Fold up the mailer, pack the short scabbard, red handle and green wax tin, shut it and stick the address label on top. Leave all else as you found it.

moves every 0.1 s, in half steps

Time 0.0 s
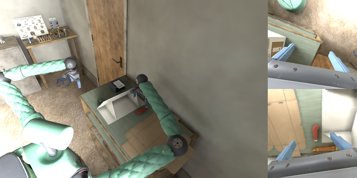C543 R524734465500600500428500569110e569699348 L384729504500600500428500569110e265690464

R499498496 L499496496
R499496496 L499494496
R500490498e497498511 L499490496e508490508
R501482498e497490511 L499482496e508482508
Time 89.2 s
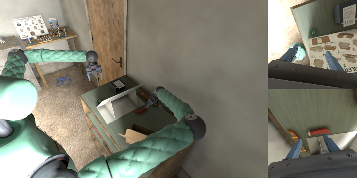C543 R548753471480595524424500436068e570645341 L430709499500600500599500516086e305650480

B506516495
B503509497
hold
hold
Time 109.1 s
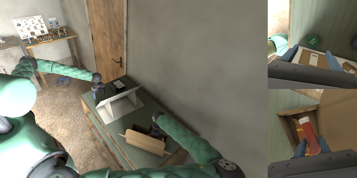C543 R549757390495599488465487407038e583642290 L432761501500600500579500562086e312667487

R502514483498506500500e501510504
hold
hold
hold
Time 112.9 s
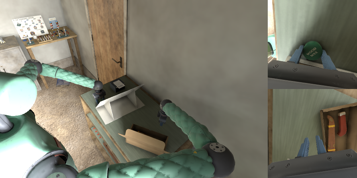C543 R567751424501600505467505406022e581642307 L432783501500600500579500562055e317675487

R548470587515498494500e487510563
R539476569511498495494
R527486543507498496500 L501496496500500500493
R513490519506500499497
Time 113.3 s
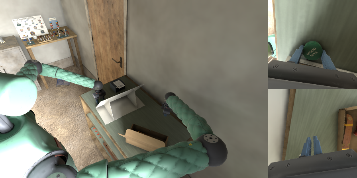C543 R575747439504599511469512406009e579642315 L432783501500600500579500562055e317676487

hold
R501498496502500500497
L500496498
R499498496
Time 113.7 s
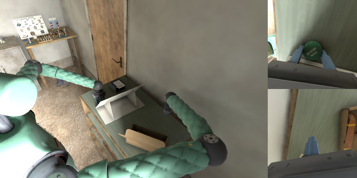C543 R576746441504599514469514406000e579642315 L432783501500600500579500562055e317676487

hold
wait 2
L499496496
hold
hold
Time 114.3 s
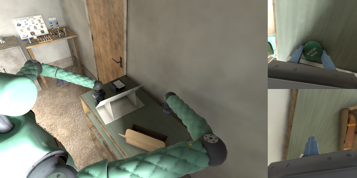C543 R576746441504599514469514406000e579642315 L432783501500600500579500562055e316676487

hold
L499480496
L499460496
L501438496
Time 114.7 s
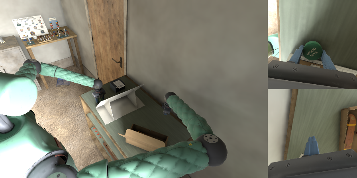C543 R576746441504599514469514406000e579642315 L432778501500600500579500562055e315674487

L504422493500504500500e505478505
L514410488500510500500e510470508
L524408482498514500500e519476510
L535406473498520499500e528480512
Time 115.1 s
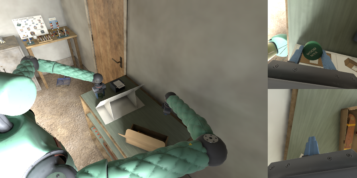C543 R576746441504599514469514406000e579642315 L436759498501600499583500555055e314668488

L541408467496524499500e534478514
L549410463496526499500e543480516
L553416462496526499500e554482518
L557420457496526499500
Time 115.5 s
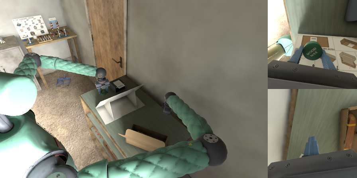C543 R576746441504599514469514406000e579642315 L446741491501600496592500538055e319662490

L562422452498526500500
L564426451498526500500
L568428450496526499500
L566430451496526499500e582482515
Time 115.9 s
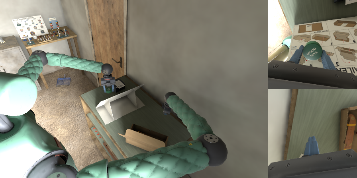C543 R576746441504599514469514406000e579642315 L461726482501600493598501520055e332659493

L566432449496526501500e586478514
L566430451496526501500e589480511
L566432451496526499500e586486508
L568430448496526499500e590484505
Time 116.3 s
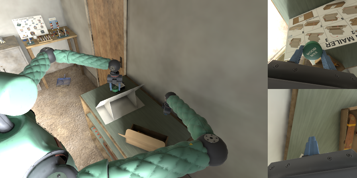C543 R576746441504599514469514406000e579642315 L475712472499600491600501500055e348653496

L564434449496524501500e591484502
Re496516517 L564432451498524499500e593480500
L566432451496526499500e594480498
L566430451496526499500
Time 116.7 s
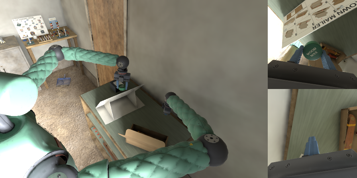C543 R576746441504599514469514406000e579642315 L490698462497599488598501481055e365648496

L561436454498524499500
L545452464498518499500
L529464476498512500500
L512480489
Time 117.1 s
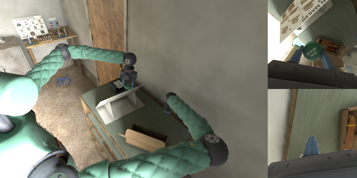C543 R576746440504599514469514406000e579642315 L499689455496599487595500469055e378644494

hold
hold
hold
hold
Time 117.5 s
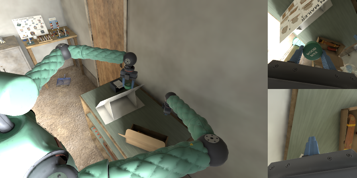C543 R576746441504599514469514406000e579641315 L499689455496599487595500469055e379644494

hold
R496498501 L498498499
R494496501 L496498499
hold
hold
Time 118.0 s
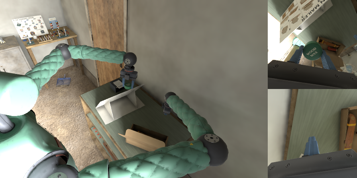C543 R576746441504599514469514406000e579642315 L499689455496599487595500469055e379644494

hold
B499498500
B494491498
B486481495
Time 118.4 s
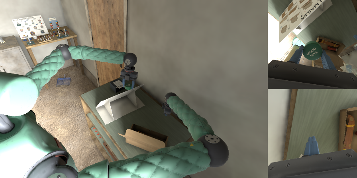C543 R577747438504599513469514406000e580641313 L500689453496599486595500469055e380644492

R502494491500500500500 L502494489 B478470493
B472461491
B468456489
R502496489 B465452488
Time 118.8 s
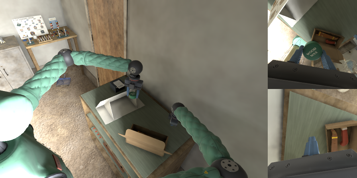C543 R585746411505599513466514407000e584641288 L509689427495599487594500466055e389643474

B465452488
B468455489
B473463491
B481473493
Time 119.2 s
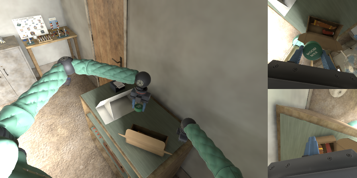C543 R593746384505599513463514408000e588642262 L517689403495599488593501464055e398644452

B489484496
hold
hold
hold
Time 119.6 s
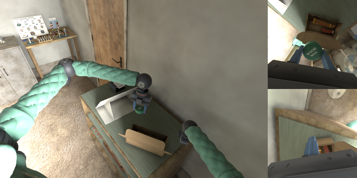C543 R594747382505599513463514408000e589642257 L518690401495599487593500463055e400644447

hold
hold
hold
hold
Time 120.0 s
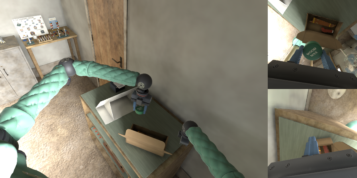C543 R594746380505599513463514408000e589641255 L518689400495599487593500463055e401644447

hold
hold
hold
R496496499 L496512501
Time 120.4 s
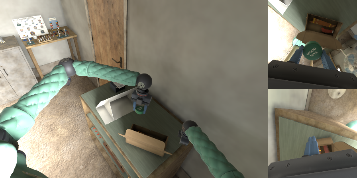C543 R594746381505599513463514408000e589642256 L518689400495599487593500463055e401644447

L495530497
L497558497
L498578499
L498592500e509550496
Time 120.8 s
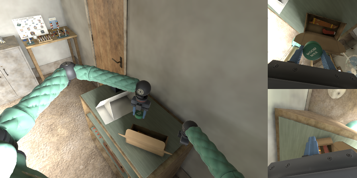C543 R594746381505599513463514408000e589641255 L518701400495599487593500463055e401651447

Re496514519 L498596500e509548496
L498596500e509548496
L496596499e513558493
L498590500e509550494
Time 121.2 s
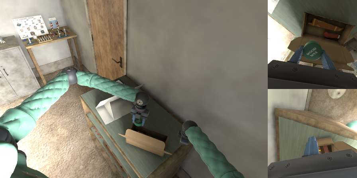C543 R594746381505599513463514408000e589642255 L518725401495599487593500463055e401660447

L496596499e512552491
L496600499e516560488
L498594500500500498500e514552488
L498594500
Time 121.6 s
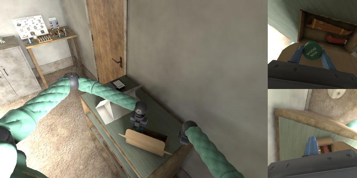C543 R594746381505599513463514408000e589642255 L518746401495599487593500463055e401670445

L498584500
L498564499
L498542499
L498520500
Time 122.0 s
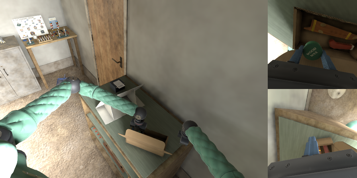C543 R594746381505599513463514408000e589642255 L518759401495599487593500463055e402678444

hold
L498496499
hold
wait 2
L500496498
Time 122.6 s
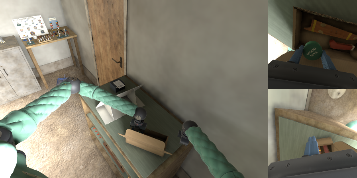C543 R594746381505599513463514408000e589642255 L518760401495599487593500463055e402678443

hold
hold
L498496499
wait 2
L498512499500500500490
L498532499
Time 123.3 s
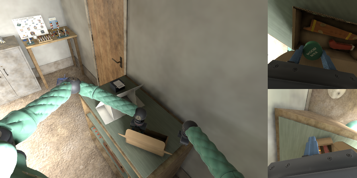C543 R594746381505599513463514408000e589642255 L518761401495599487593500463055e402679443

L497556497e519530487
L498570499e521536485
L496568499e521536485
L496558499e517534486
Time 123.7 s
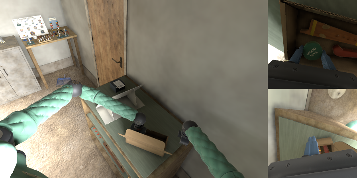C543 R594746381505599513463514408000e589642255 L518774400495599487593500463054e404685441

L498540499e517530486
L497530497500500500510
L498514499
hold
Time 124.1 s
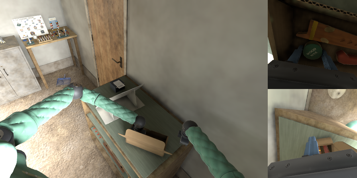C543 R594746381505599513463514408000e589641255 L518782400495599487593500463060e404689440

hold
hold
hold
L498478500
L498456500
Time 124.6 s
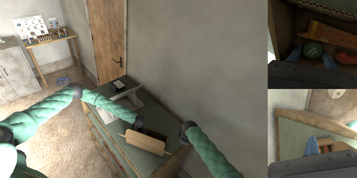C543 R594746381505599513463514408000e589642255 L519779400495599487593500463064e404688440

L498432500
L496414499502498500491
L496404499501488498500e497462511
L492402502501478496477e489460513
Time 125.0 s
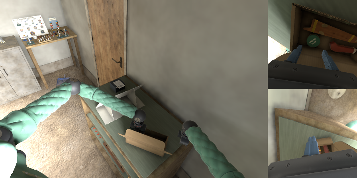C543 R594746381505599513463514408000e589641255 L518761401497599487595499469064e401680443

L493412504502470493500e484466512
L491422504502466493464
L491432504502464493500
L491436504502464493482
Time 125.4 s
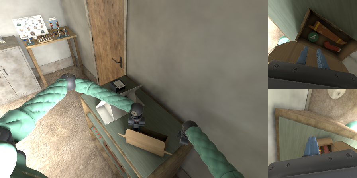C543 R594746381505599513463514408000e589642255 L517745402505599490600494494019e395673446

L489440505502462493500
L485444506502462493492
L480450509504462493500
L476454510504464493500e475484506
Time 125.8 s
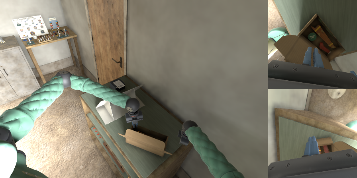C543 R594746381505599513463514408000e589642255 L513735403513599495597489521008e388669448

L470462511504464493500e471482507
L465468515504462493492e466488506
L457478517505462495500e464502503
L453484520505464497500e462500503
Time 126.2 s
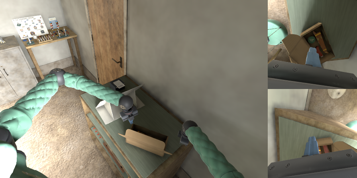C543 R594746381505599513463514408000e589642255 L506729407518598503587483547000e379666449

L448494523507464496500
L446504522507462496500
L449510521507462496500
L455516517507464496500
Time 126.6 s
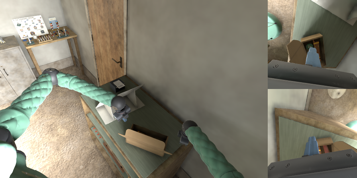C543 R594746381505599513463514408000e589642255 L495730412519597513570477568000e368666449

L461526516507464496500
R497498497502500500500 L466534512508464498500
R487498491507500496500 L474546511508464500500
R479498482515500494500 L479550505508466498500
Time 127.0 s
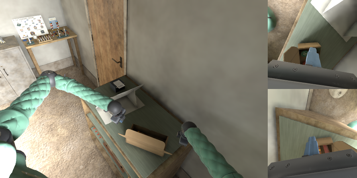C543 R593746380506599515463516408000e590642254 L489738415516596522552473581000e363670449

R471500472522500490500e507504459 L484534492511476495500
R466500461530500487500 L484514477519488493500
R467498457532498486500 L485506465524494490500
R470500452534498488500 L481510455528496489500e526522496
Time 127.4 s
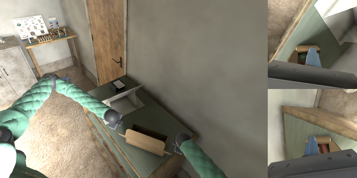C543 R586746373515592537467540415000e591642239 L485744410518591538539458582000e364675448

R474500453534500488500 L483510455530496487500e532524494
R478502452534500488500 L481510457532494486500e535528493
R478502452532500488500 L479512458532494486500e539532492
R478502454532500488500 L481508457530494487500e541534492
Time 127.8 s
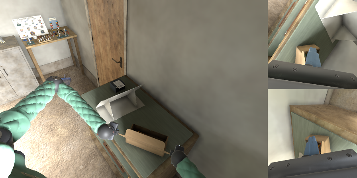C543 R581747362523578558471562427000e592650219 L481746401525577558531437571000e370680447

R480500460528500489500 L483506463524494488500
R482498467522500490500 L485502471520496491500
R487496482 L488502484
hold
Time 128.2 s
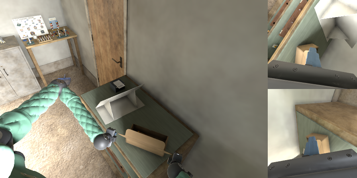C543 R579747357527569567474572436000e589659206 L479747396527569567525427564000e375686445

R499496502502500500500
hold
hold
R498496499
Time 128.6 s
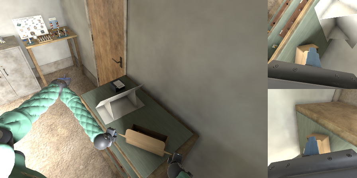C543 R579747357527568568474573436000e589660206 L479747396527569567526428564000e376686445

hold
hold
R498498499 L496498499
hold
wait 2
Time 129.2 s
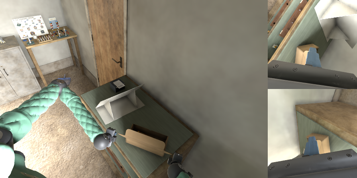C543 R579747357527568568474573437000e589660205 L479747396527569567526427564000e376686445

R487494507498500500500 L511496502
R480492517496500499500 L524494505498500500500
R481490525 L527492508
R484490529498500500500 L524490513
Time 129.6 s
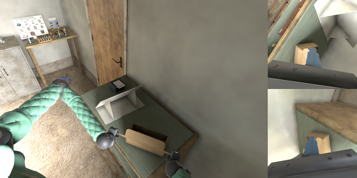C543 R577747359527569567475572435000e590659210 L482746397527569567526428565000e378686445

R483488531 L526488514
R476486537 L536488514
R468490537 L543492508
R463496534 L544494502e541494498
